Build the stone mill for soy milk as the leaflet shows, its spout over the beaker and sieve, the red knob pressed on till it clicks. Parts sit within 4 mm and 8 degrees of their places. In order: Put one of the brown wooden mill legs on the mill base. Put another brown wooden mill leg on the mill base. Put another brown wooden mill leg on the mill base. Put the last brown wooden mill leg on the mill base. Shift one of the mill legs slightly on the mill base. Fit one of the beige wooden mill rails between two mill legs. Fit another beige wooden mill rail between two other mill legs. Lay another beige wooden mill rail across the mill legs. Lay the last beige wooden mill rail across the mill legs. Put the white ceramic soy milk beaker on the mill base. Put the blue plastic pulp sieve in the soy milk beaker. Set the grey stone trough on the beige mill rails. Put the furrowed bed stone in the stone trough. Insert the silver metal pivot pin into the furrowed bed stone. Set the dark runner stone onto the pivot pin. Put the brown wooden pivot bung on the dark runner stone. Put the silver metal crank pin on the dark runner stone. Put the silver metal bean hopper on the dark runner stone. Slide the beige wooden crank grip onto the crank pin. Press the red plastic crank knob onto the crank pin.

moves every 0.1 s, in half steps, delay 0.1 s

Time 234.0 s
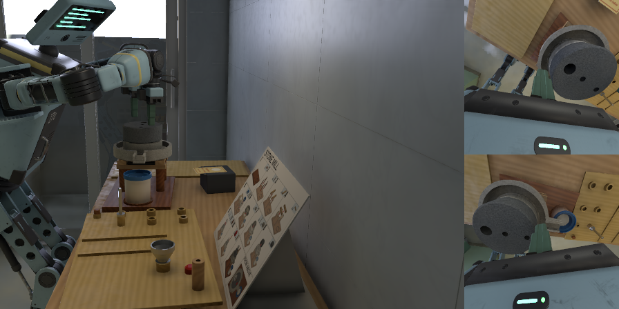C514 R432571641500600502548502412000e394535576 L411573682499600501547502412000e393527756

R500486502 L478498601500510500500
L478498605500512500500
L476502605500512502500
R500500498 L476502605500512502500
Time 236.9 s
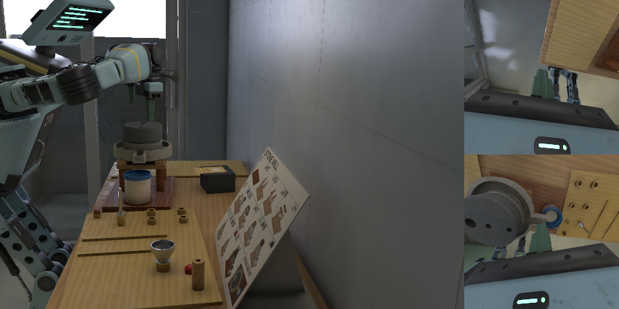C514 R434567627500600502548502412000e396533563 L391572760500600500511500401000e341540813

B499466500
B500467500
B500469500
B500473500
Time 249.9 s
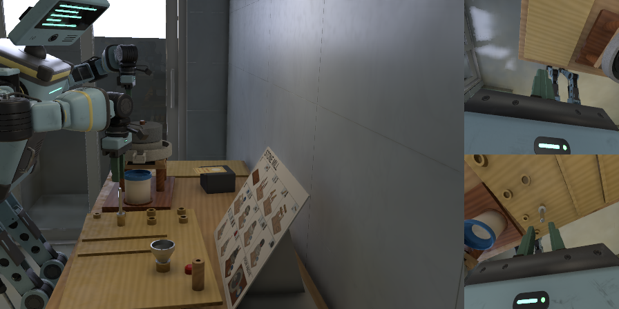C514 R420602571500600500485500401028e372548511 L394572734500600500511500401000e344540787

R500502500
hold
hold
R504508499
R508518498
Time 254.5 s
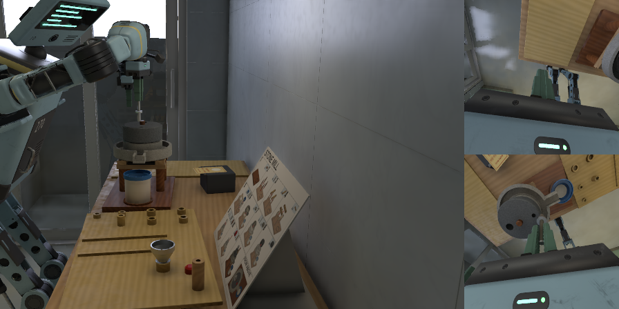C514 R422552643500600500485500401009e407517569 L394572734500600500511500401000e344540787

R500514525
R500520508
R500514500
hold
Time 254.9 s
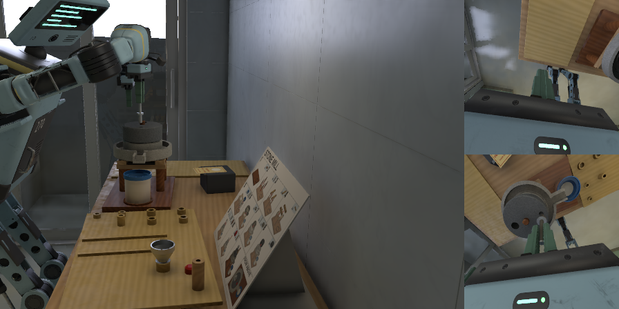C514 R422555647500600500485500401009e409518574 L394572734500600500511500401000e344540787

hold
hold
R501502502
R502506501
R502508499502500499500
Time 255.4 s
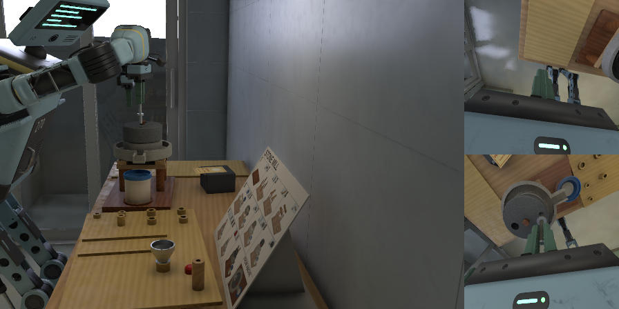C514 R422555648500600500485500401009e409518574 L394572734500600500511500401000e344540787

R500510500
R500510500
R500510500
R500510500
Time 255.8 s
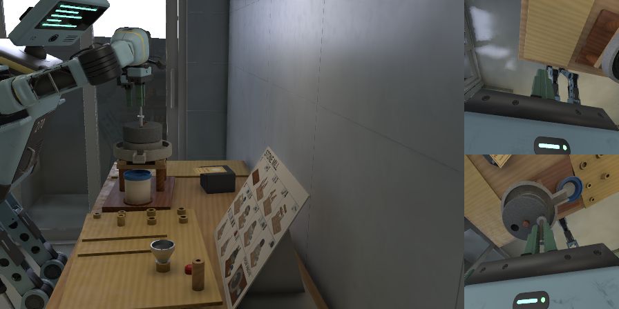C514 R422558648500600501485501401009e409520573 L394572734500600500511500401000e344540787

R500510500
R500510500
R500510500
R500512500
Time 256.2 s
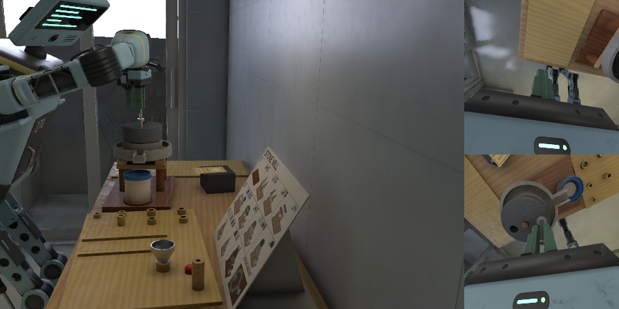C514 R422560648500600501485501401009e409521573 L394572734500600500511500401000e344540787

R500512500
R500510500e499500498
R500510500e498498494
R500510500
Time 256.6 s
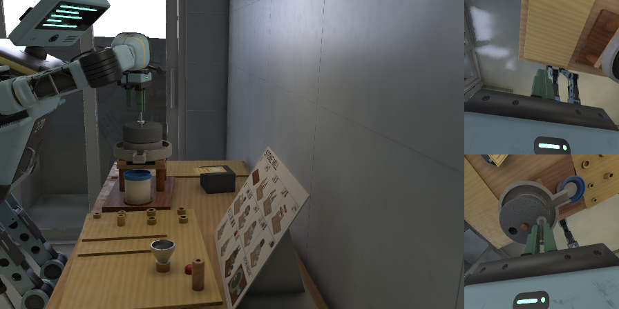C514 R422563648500600501485501401009e410522573 L394572734500600500511500401000e344540787

R500510500502500499500
R500512500
R500510500
R500510500
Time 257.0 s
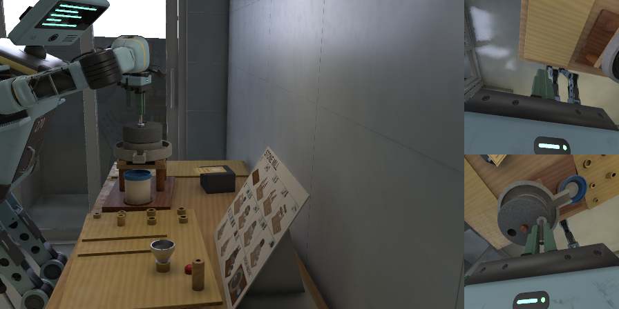C514 R422565648500600501485502401009e410523572 L394572734500600500511500401000e344540787

R500510500
R500506500
hold
hold
R500500500
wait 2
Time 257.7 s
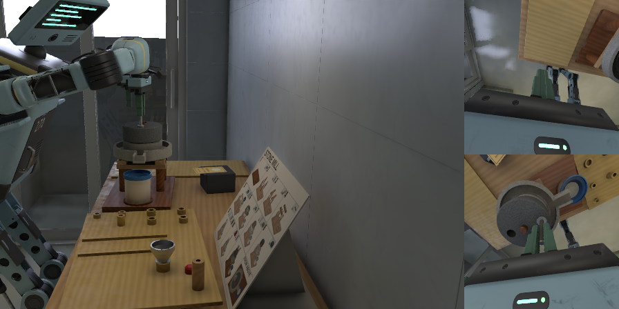C514 R422566648500600501485502401009e410523572 L394572734500600500511500401000e344540787

hold
R500500500500500500519
hold
hold
hold
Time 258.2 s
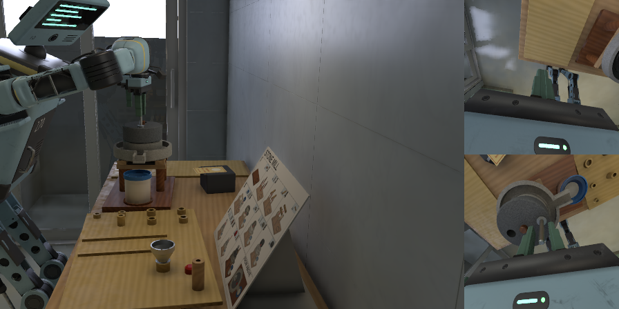C514 R422566648500600501485502401028e410523572 L394572734500600500511500401000e344540787

R500498500
R500488500
R500470500
R500446500
R500432500
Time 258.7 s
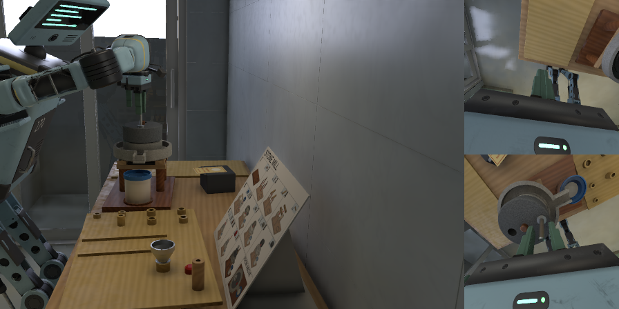C514 R422563648500600501485502401028e410522572 L394572734500600500511500401000e344540787

R501436496
R505452486500502500500e488472495
R510478468498504501500e485474475
R514496451498506501500e485482456
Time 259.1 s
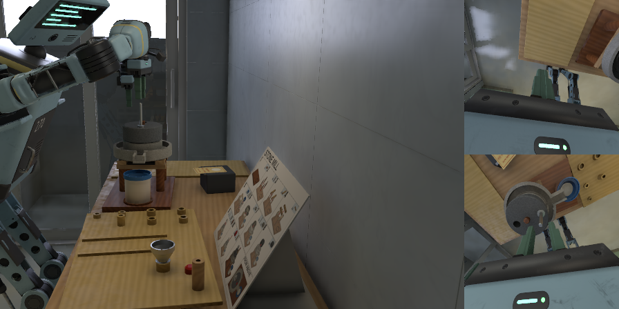C514 R423550646501600502485502401028e407516573 L394572734500600500511500401000e344539787

R517504438500506500500e486494446
R518510433500506500540
R518524427500508500540
R521534420500508500540
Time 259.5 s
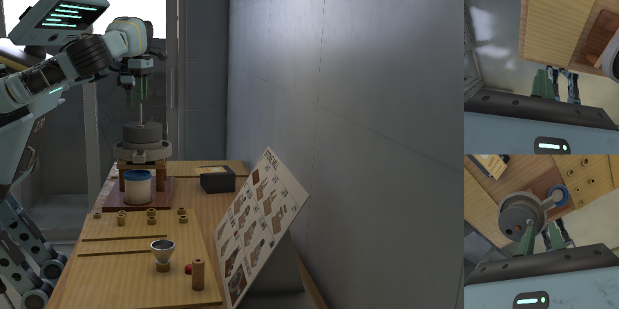C514 R426550634500600501480501402035e405514562 L394572734500600500511500401000e344540787

R522542412501510502527
R526544409500510500500
R525546407498510501500e473532428
R523546407498510501500e468526432
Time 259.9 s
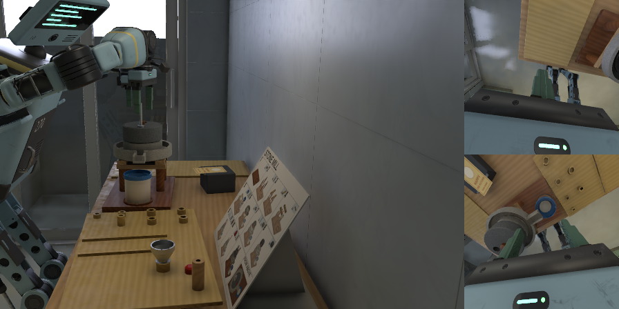C514 R431559615501600502474502404076e401522546 L394572734500600500511500401000e344540787

R523546407500510500500
R525546407500510500500
R525548405498510501500
R525546407498510501500
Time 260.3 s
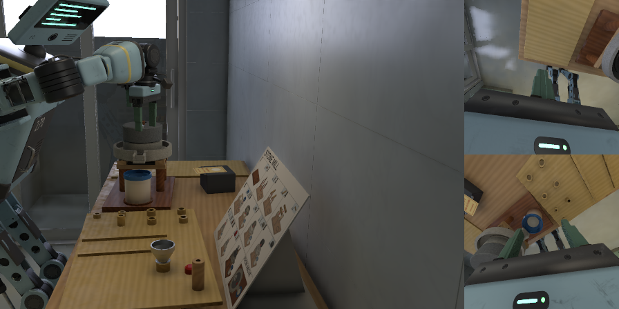C514 R436569595500600501466502406076e394529532 L394572734500600500511500401000e344539787

R525546407500510500500
R525544407500510500500
R525546407498510501500e466520465
R523546407498510499500e467518469
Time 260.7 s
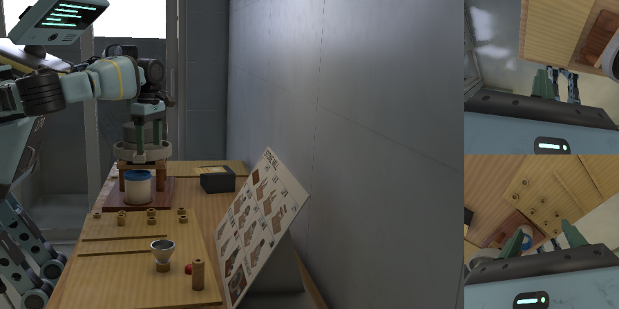C514 R442579575500600501459501409076e386536522 L394572734500600500511500401000e344539787

R523544407499510498500e470520473
R525544407500510500500e474518478
R525546407500508500500
R525546407498508501500
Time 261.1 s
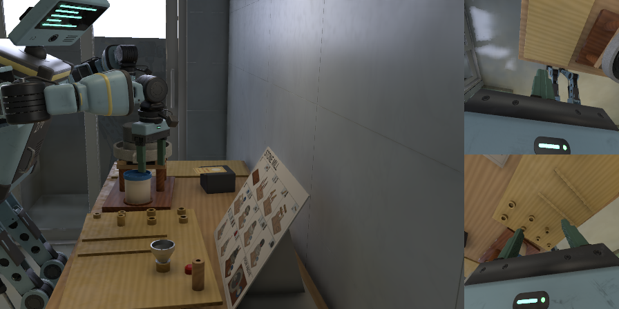C514 R447589554500600501453501412076e380540516 L394572734500600500511500401000e344540787

R523548407498510501500
R525546407499510498500
R526544409499510498500
R525544407498510501500
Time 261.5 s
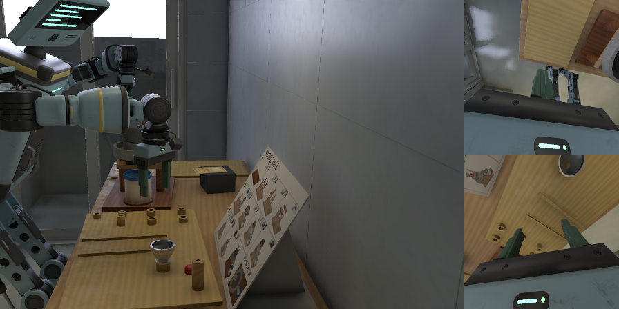C514 R453599534500600501447501415076e378544514 L394572734500600500511500401000e344540787

R525546407498510501500
R524546411499510498500
R523542420499510498500
R518538435
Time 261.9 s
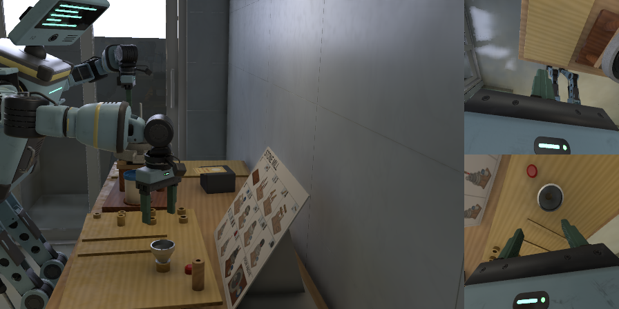C514 R458609514500600501440500420076e381548517 L394572734500600500511500401000e344540787

R511534462498504501500
R507524486e516504512
R504510499
R502502499499500498500
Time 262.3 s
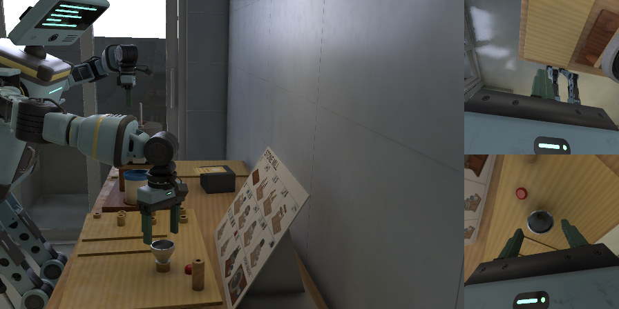C514 R460616504499600500438500422076e386551521 L394572734500600500511500401000e344539787

R500500500
hold
R501502502
R502508501
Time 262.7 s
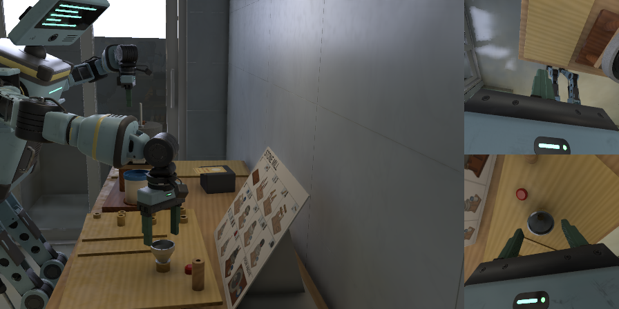C514 R460616504500600500438500422076e386550520 L394572734500600500511500401000e344539787

R502516501
R502526499
R502532499
R501526502
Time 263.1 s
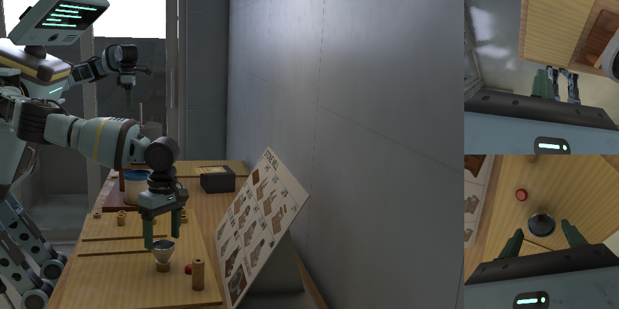C514 R461619504500600500437500422076e387552521 L394572734500600500511500401000e344539787

R501514502
R500506500
hold
hold
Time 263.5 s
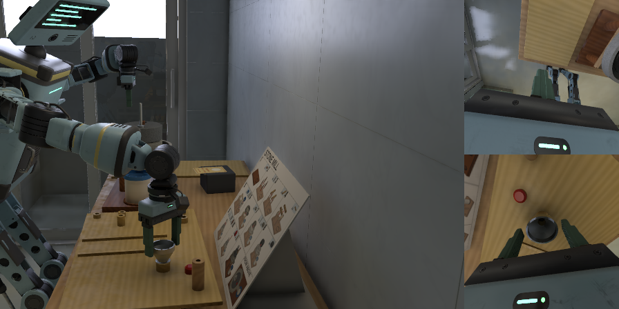C514 R461623505500600500437500422076e387554522 L394572734500600500511500401000e344539787

R499500498500500500460
R499500498500500500460
R500500500500500500460
R500500500500500500460
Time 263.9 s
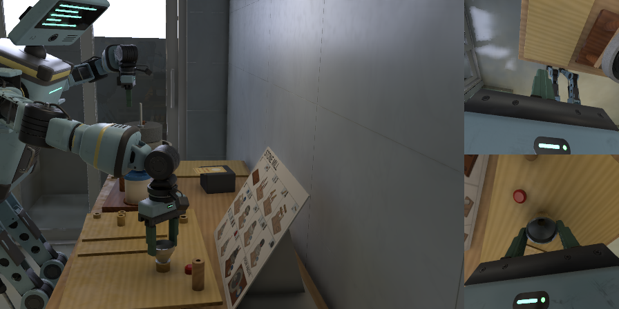C514 R461623504500600500437500422057e387554522 L394572734500600500511500401000e344539787

R500500500500500500490
R500500500500500500490
R500500500500500500490
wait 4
R500486500
R500472500
R500458500
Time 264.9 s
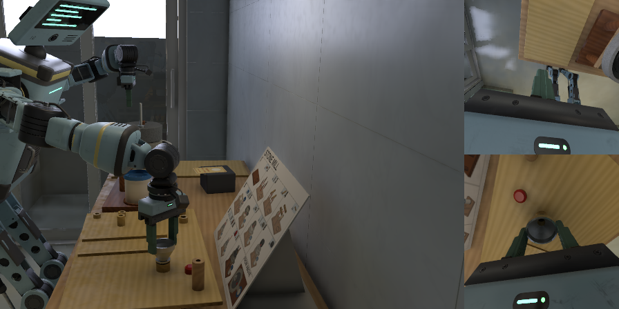C514 R461621504500600500438500422056e387553522 L394572734500600500511500401000e344540787

R501450502
R502444501
R501446502
R495452514501498502500
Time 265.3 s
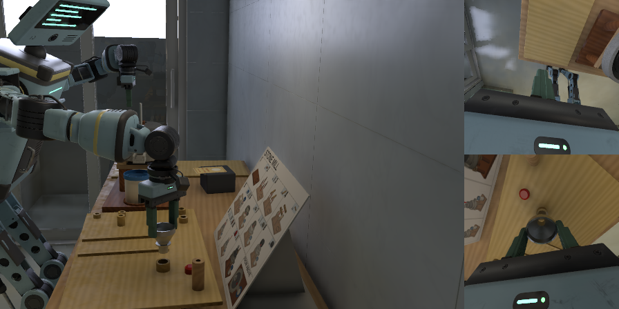C514 R461611505500600500437500422056e386549521 L394572734500600500511500401000e344539787

R492458531501494502500
R486458557500488500500
R481454579500486500500
R477450593500484500500
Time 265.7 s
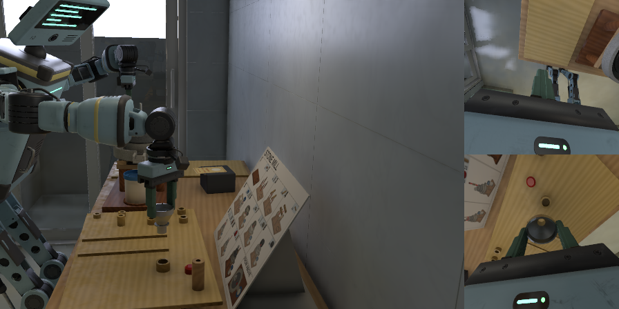C514 R459601514500600500442500418056e382545518 L394572734500600500511500401000e344539787

R476450597500482500500e483478490
R476450597502482501500e491478496
R476450597502482501500e503480503
R478452599502482501500e508482508
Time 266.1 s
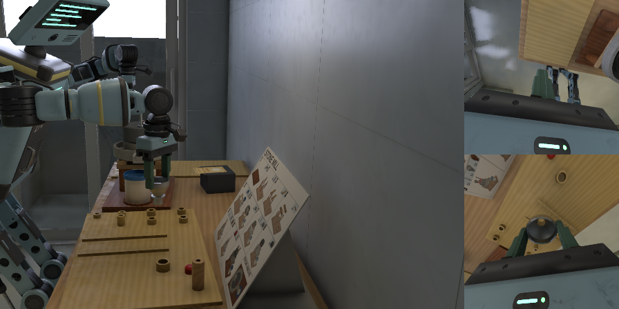C514 R453590534501600500453500412056e379541515 L394572734500600500511500401000e344539787

R478450599500482500500
R478450597500482500500
R476450599501482502500
R476448599502484501500
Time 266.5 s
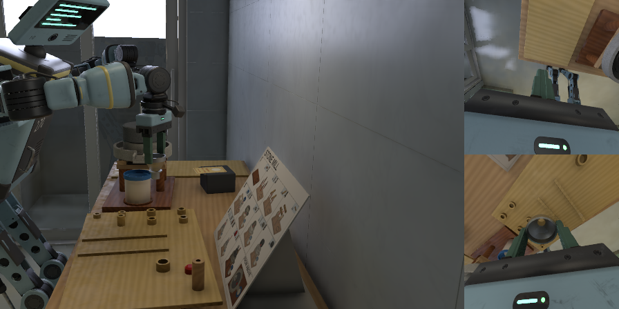C514 R448579555501600500466500406056e381537518 L394572734500600500511500401000e344539787

R476450597502484501500
R478450597500482500500e531468533
R478450597500482500500e531464541
R478450597500482500500e532468543
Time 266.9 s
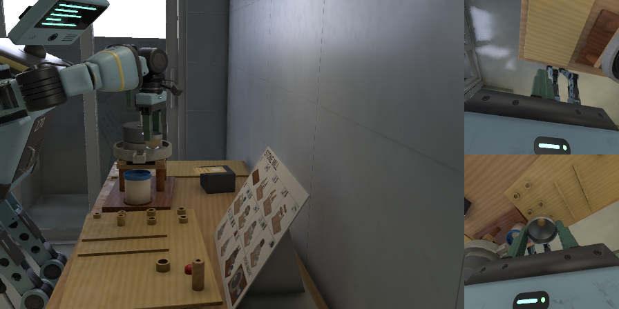C514 R443569576501600500478500402056e388532524 L394572734500600501511500401000e344539787

R476450597500482500500e534466551
R476448597502482499500
R476450597502482501500
R478450597501482502500
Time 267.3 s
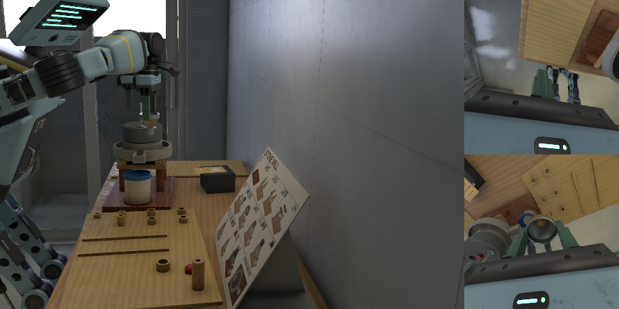C514 R438558598501600500492500400056e395524535 L394572734500600500511500401000e344540787

R478450597500482500500e527458572
R478450597500482500500e513440573
R478450597502484499500e509444576
R478452597502482499500e510458580
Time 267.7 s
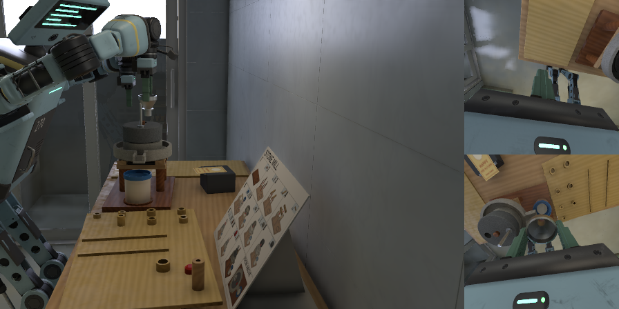C514 R433547619500600500505500400056e400514550 L394572734500600501511500401000e344539787

R477452595502482499500
R480462584500484500500
R482472573500488500500
R483486570500488500500
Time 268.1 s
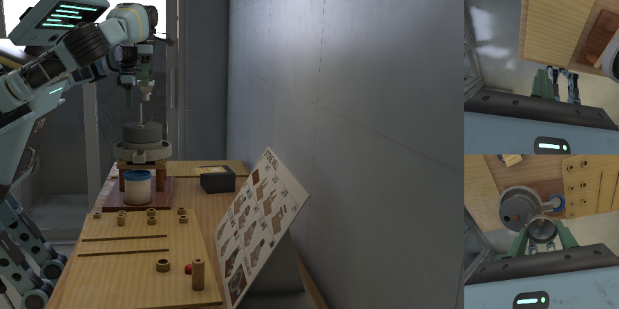C514 R428538638500600500518500402056e402507568 L394572734500600500511500401000e344540787

R482494575502486499500
R482500575502486499500
R483502569499488498500e497492559
R487514553499492498500e497496544
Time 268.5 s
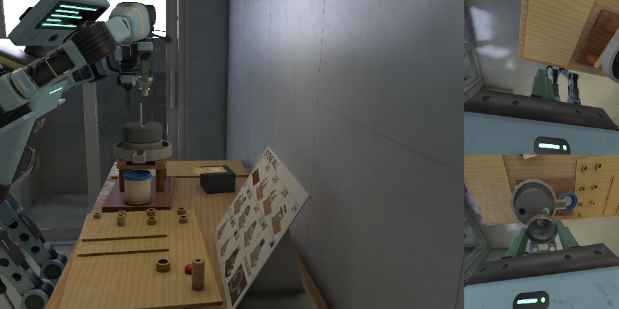C514 R424536654500600501527501404056e403505582 L394572734500600500511500401000e344540787

R488528542502494499500
R489556544502492501500
R488572549500490500500
R487582545500490500500
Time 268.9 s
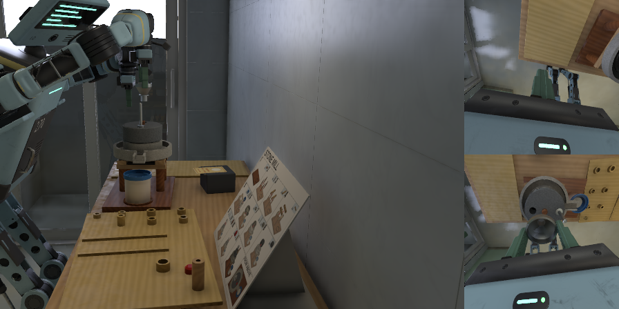C514 R422545664500600501533501406056e404507590 L394572734500600501511500401000e344540787

R490574534
R494556518500496500500
R498538507500498500500e505512503
R498518501
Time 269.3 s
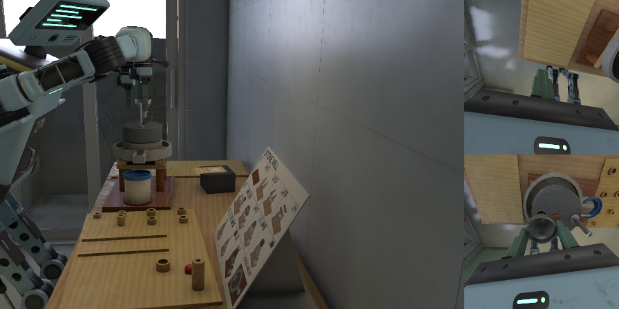C514 R420559670500600501537500407056e407514595 L394572734500600500511500401000e344540787

hold
R500500500
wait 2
R502502499
R502506499
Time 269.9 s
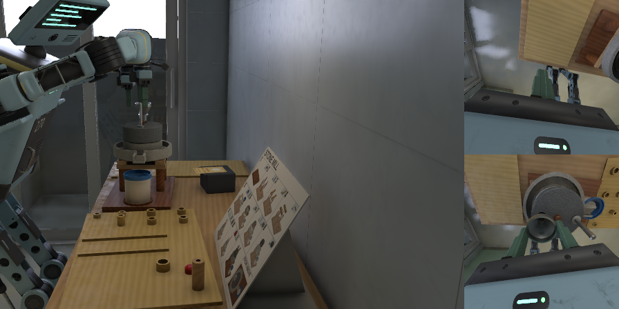C514 R420561670500600501537501407056e407515595 L394572734500600500511500401000e344539787

R502510499
R500510500
R500510500
R500510500
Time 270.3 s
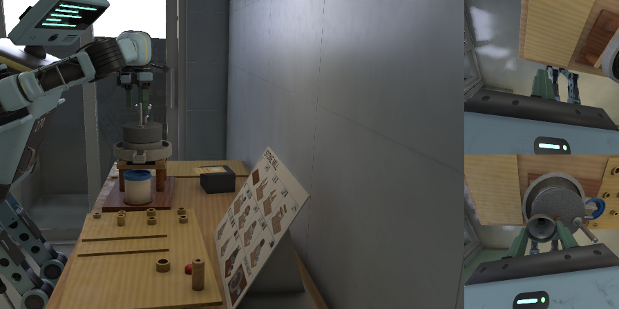C514 R420563670500600501537501407056e407516595 L394572734500600500511500401000e344539787

R500512500
R500512500
R500510500
R500510500
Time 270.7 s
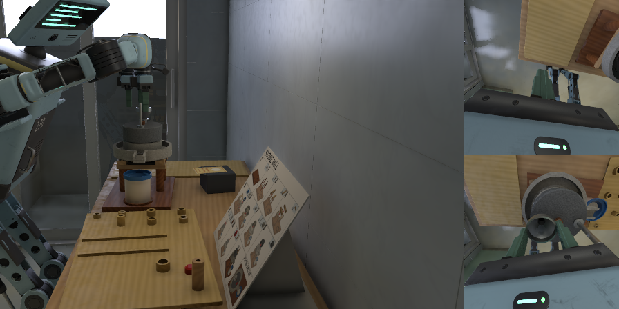C514 R421565670500600501537501407056e408517594 L394572734500600500511500401000e344539787

R500512500
R500512500
R500508500
R500508500
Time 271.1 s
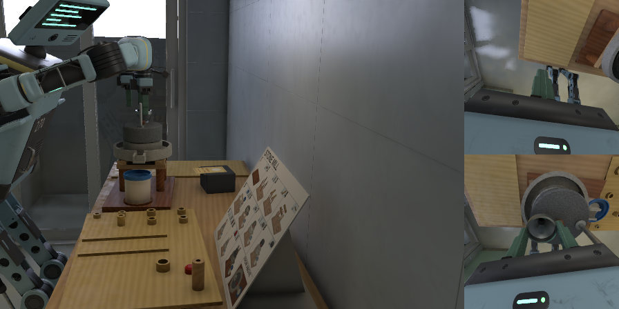C514 R421568670500600501537501407056e408518594 L394572734500600500511500401000e344539787

hold
hold
R500500500
hold
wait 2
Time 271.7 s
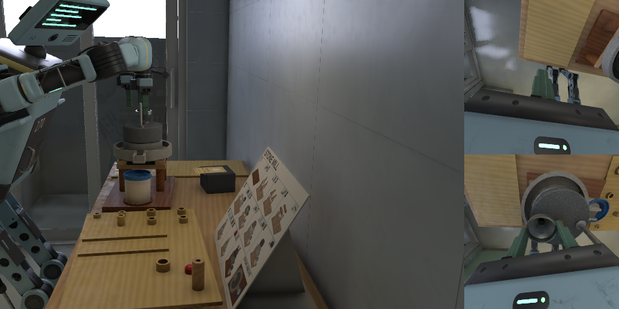C514 R421568670500600501537501407056e408518594 L394572734500600500511500401000e344539787

R500500500500500500521
hold
hold
hold
hold
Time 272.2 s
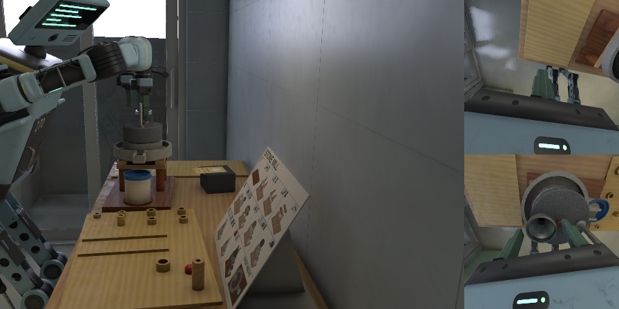C514 R421568670500600501537501407077e408518594 L394572734500600500511500401000e344539787

R500494500
R500484500
R500460500
R500436500
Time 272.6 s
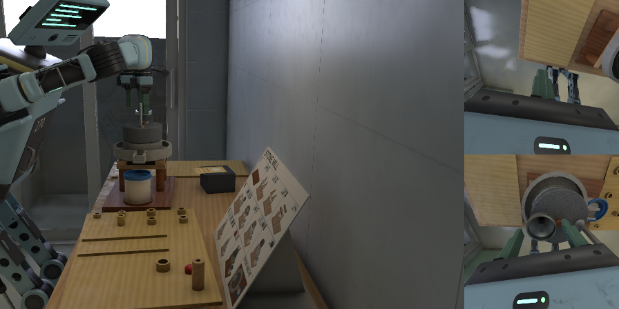C514 R421565670500600501537500407077e408518594 L394572734500600500511500401000e344539787

R500424500
R500424500
R500440500
R500462500
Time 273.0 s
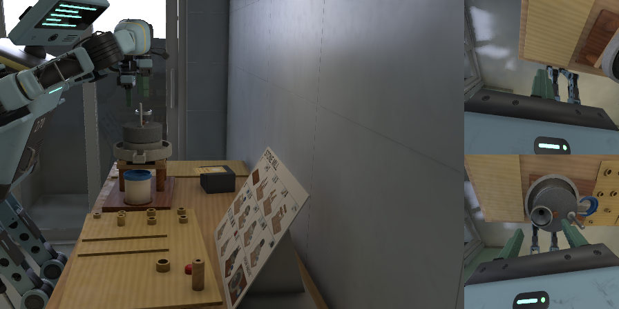C514 R420549670500600501537501407077e405511596 L394572734500600500511500401000e344539787

R500482500
hold
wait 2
B500499500
B500496500
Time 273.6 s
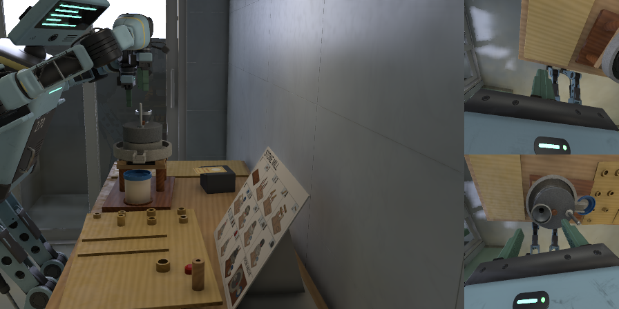C514 R420546670500600501537501407077e404509597 L394572734500600500511500401000e344539787

B500491500
R501500498 B500485500
B500479500
B500475499
